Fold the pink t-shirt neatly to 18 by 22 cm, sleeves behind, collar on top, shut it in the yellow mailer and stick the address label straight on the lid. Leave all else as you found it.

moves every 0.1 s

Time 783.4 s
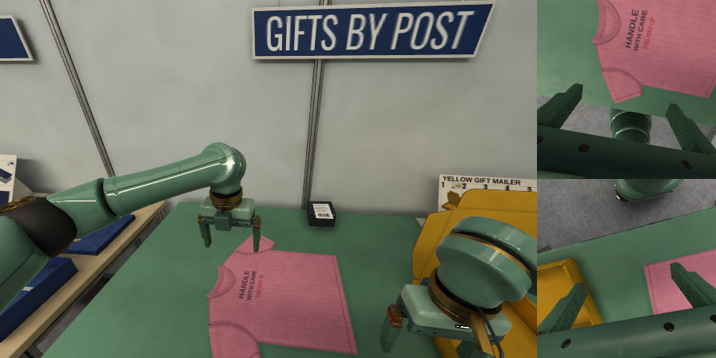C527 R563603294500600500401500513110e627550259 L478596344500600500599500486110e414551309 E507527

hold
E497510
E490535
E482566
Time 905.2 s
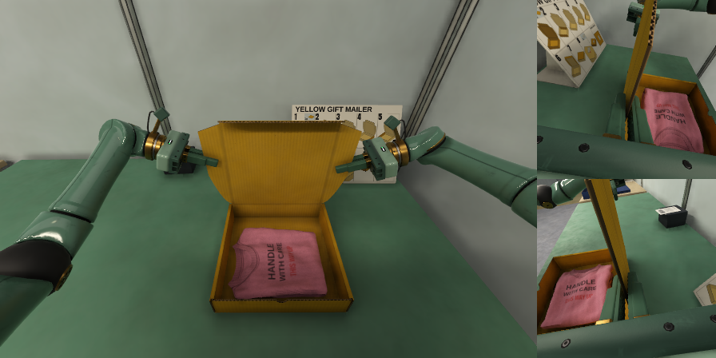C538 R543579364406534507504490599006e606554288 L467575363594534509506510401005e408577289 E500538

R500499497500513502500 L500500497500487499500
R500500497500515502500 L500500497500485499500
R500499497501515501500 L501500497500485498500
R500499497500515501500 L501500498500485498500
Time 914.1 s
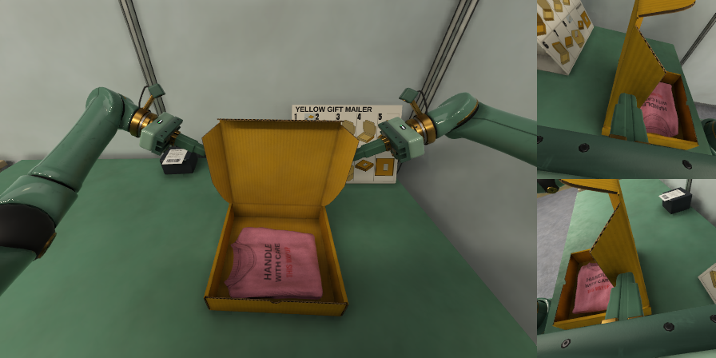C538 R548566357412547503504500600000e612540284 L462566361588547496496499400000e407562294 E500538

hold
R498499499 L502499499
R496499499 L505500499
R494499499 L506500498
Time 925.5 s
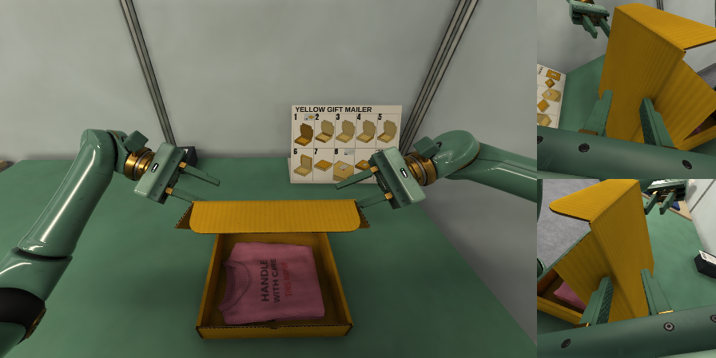C538 R536572328409540488467448579038e623547272 L472572329591539485465551421037e401587278 E500538

R502491514492500500500 L497498514493501502500
R504489517491501500500 L496494517492500501500
R506489518490503501500 L494491519491498500500
R508490518491505502500 L492490520491496499500
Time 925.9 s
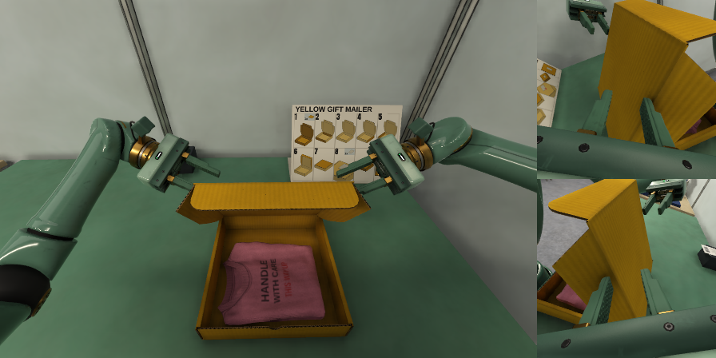C538 R537569334409538484468459586038e619546277 L471570336591538481465541416038e402581283 E500538

R511491518491506503500 L489490520491495499500
R512492516491506503500 L487491517492494498500
R514495510493507503500e503497496 L485494511494492498500
R515497504496508502500 L484497505496492497500
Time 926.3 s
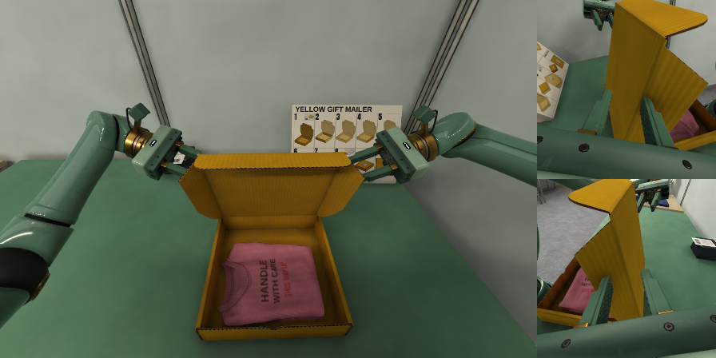C538 R542566341406532488478469593038e618545278 L466567343593533485474531409038e402576285 E500538

R518498501498509502500 L482498501497492497500
R520499500499509503500 L480499501498492497500
R523499500499509503500 L478499501499492498500
R524499499499508502500 L477499501499492498500
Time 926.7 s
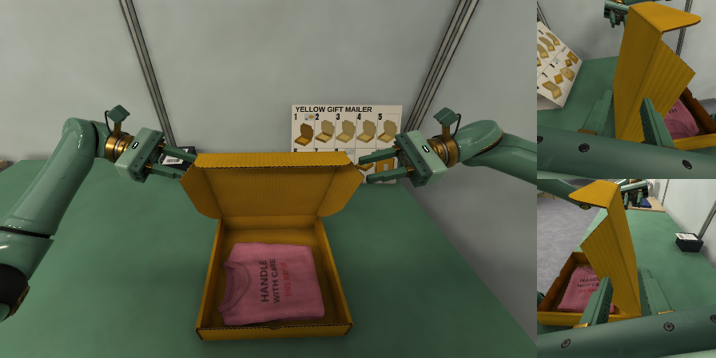C538 R551565342404528500491471595038e623546271 L457566344596529495486529405038e396578280 E500538

R520499498499506502500 L480499500499493498500
R514500498499504502500 L486499499499495498500
R507500499 L493500500
L498500500
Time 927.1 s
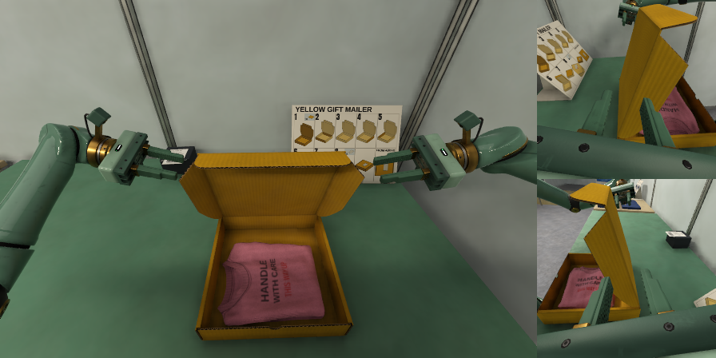C538 R557565341404526506498472596038e626546267 L451566344596527502494528404038e392580277 E500538

hold
hold
B499500500
B491500500
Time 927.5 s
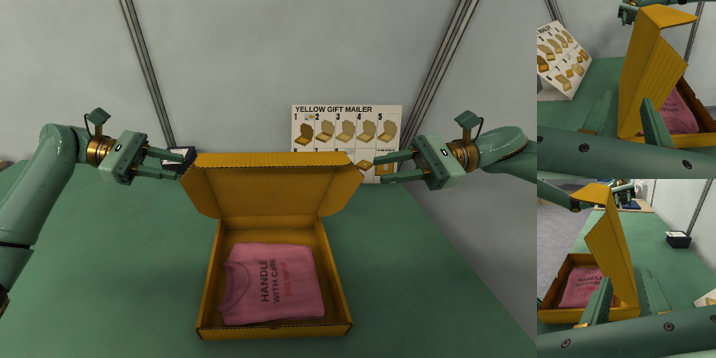C538 R557565341404526506498472596038e626546267 L451566344596527502494528404038e392580277 E500538

L500499499 B476500500
B461500500
B452500500
B450500500
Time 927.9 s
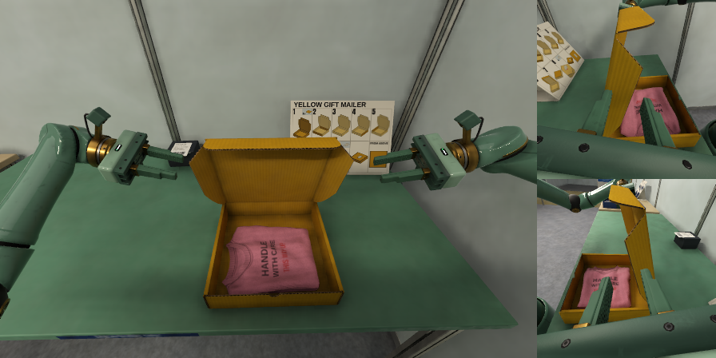C538 R557565342404526506498472596038e626546270 L451566344596527502494528404038e392580280 E500538

B455500501
B467500501
B484500500
hold
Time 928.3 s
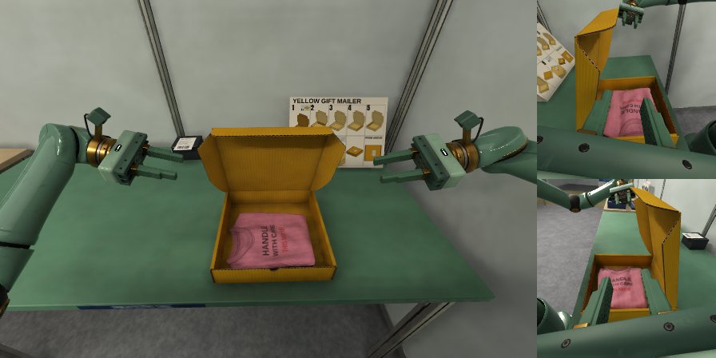C538 R557565342404526506498472596038e626547268 L451566344596527502494528404038e392580278 E500538

hold
hold
hold
hold
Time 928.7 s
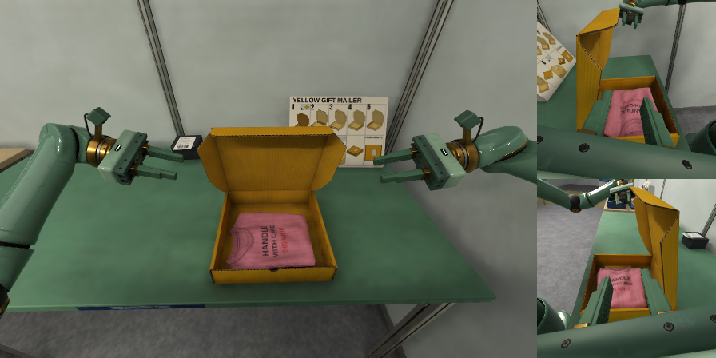C538 R557565341404526506498472596038e626546267 L451566344596527502494528404038e392580277 E500538

hold
hold
hold
R496493500502501502500 L500501498504501502500
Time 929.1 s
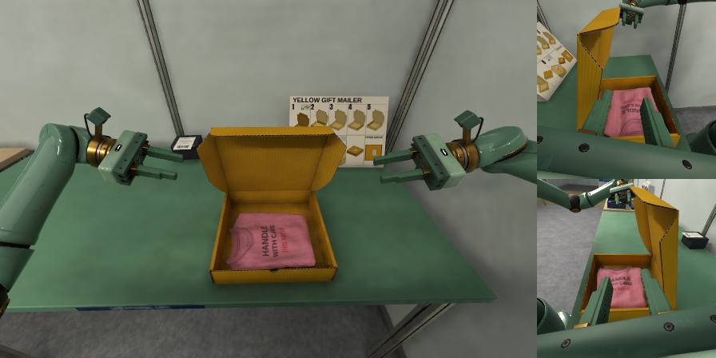C538 R557565341404526506498472596038e626546267 L451566344596527502494529404038e392580277 E500538

R491486503504502505500 L501503499508501505500
R488478505506503508500 L501504499512502507500
R486474505508504510500 L502505498514502508500
R486471505508505511500 L502505498515503509500
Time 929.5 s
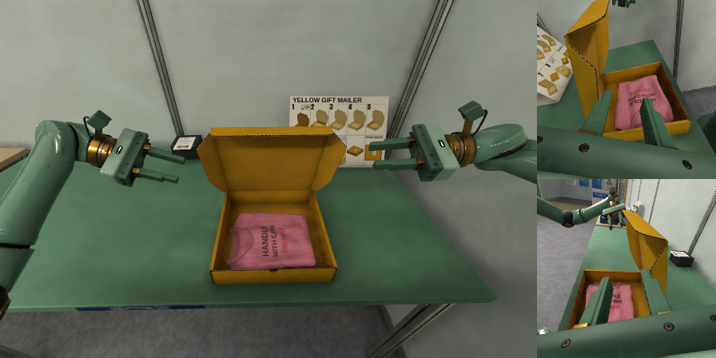C538 R552555343402513512507463593038e626547267 L452568344593536505487544411038e393580276 E500538

R487470505507505511500 L501505499515503509500
R488471505506506511500 L501504500516503509500
R489471506505507511500 L501505500515503509500
R491470506505508510500 L500504500515504510500
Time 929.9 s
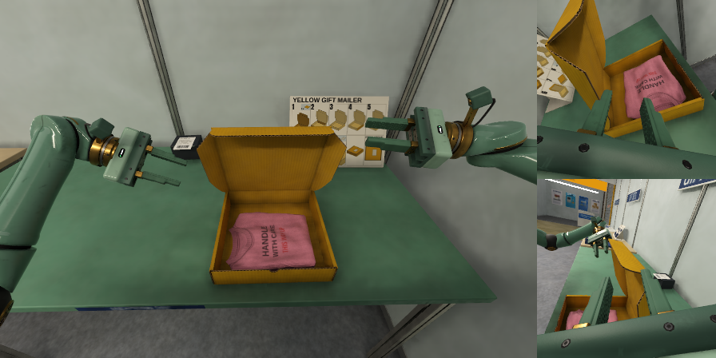C538 R547543346402496522521458588038e627549266 L452570344588547510476561424038e393581276 E500538

R492470506504508510500 L500504500515504510500
R493472506503508510500e501500498 L500503500515505509500
R494473506502509510500 L500503500515505509500
R495474507501510510500 L500502500515505509500
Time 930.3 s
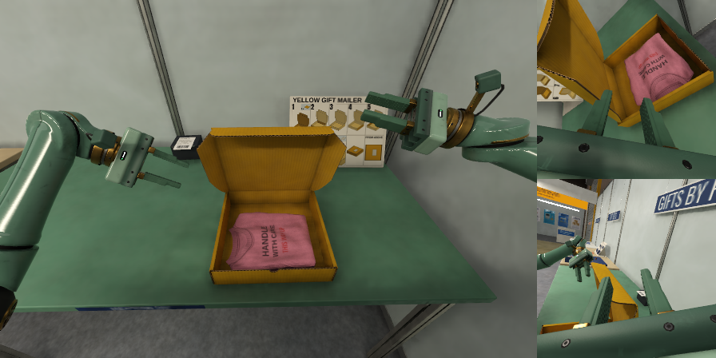C538 R544531349407482533538459583038e627549266 L452572344582556515462572441038e394581277 E500538

R496476507499511509500 L500502500515505509500
R497479507497511508500 L500502501515505509500
R499483507496511507500 L500502501514505509500
R500488508495511506500 L500501501514505509500
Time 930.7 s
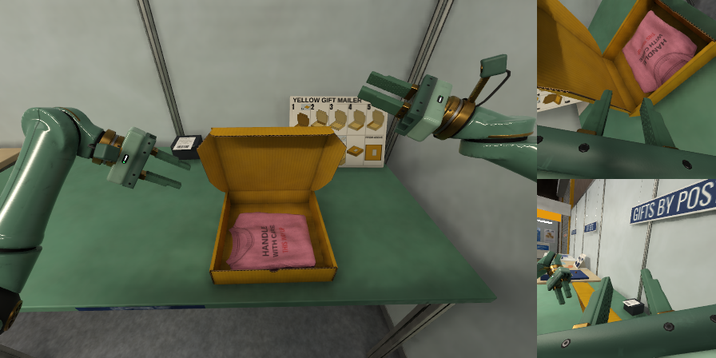C538 R543523352416474548555468577038e627551265 L452573345575562522449576461038e395582277 E500538

R500492508493511504500 L500501502514505510500e506504502
R500496506492511503500 L500500502514506510500
R500500505491510501500 L500499502514506510500
R500505504490509499500 L500499502514506509500
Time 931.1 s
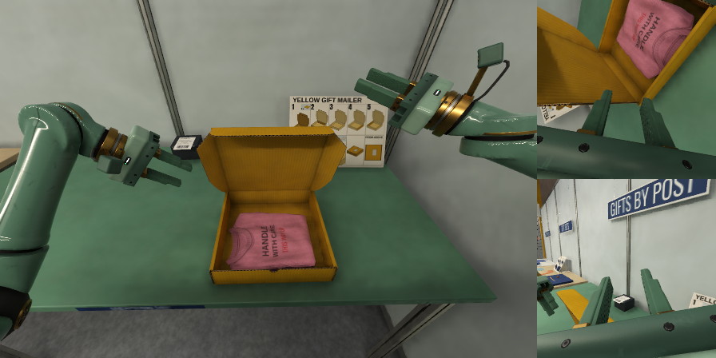C538 R542522355426479563567479571038e628549264 L452573346568567530435574482038e397584278 E500538

R499508503490508498500 L500499502514506509500
R499512501489507497500 L500499502514506510500
R500515500489507496500 L501498502514506510500
R501517498489506495500 L501497502513507510500
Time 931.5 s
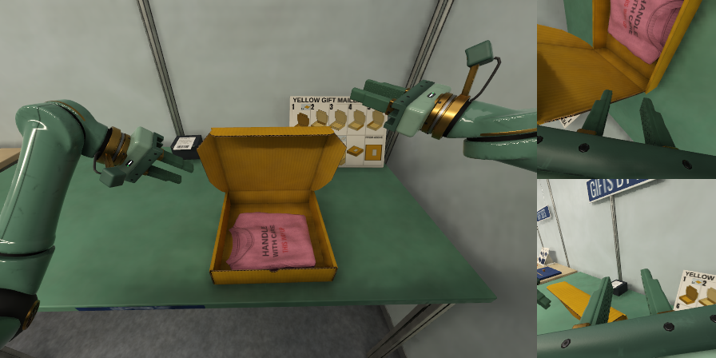C538 R542528356432493573573487567038e629540263 L452573347561569538424565503038e399585278 E500538

R500519497489505493500 L501497503513507510500e508504503
R500519496489504492500 L501496503513507510500
R500520494489503492500 L502496503513506510500
R500522493489503492500 L502496502514506511500
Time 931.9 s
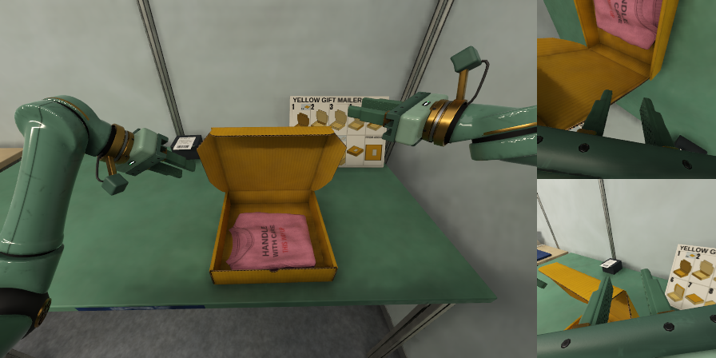C538 R542536354437512576576489564038e629529260 L453571348555570546417551522038e402586279 E500538

R501523492489503491500 L502496502513507511500
R502523491489502490500 L502495503513507510500
R503522491490501490500e493474496 L502494503513507510500e510505502
R504522491490501490500e493479497 L502494502513507511500e510505502
